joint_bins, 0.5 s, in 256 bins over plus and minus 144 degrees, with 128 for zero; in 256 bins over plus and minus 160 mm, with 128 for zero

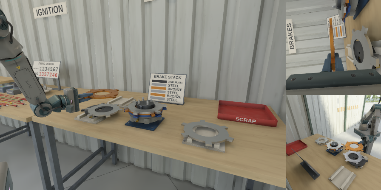R joints -69 51 -7 105 57 -71 75, 499 490 146, 98 20 -1, -2 3 -100, 8. Torso joints 511. Base. Camera 260 -327 370, 55 79 -27, 82 -57 -2

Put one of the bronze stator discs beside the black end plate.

125 138 131 113 143 124 119 0 128 128 128 128
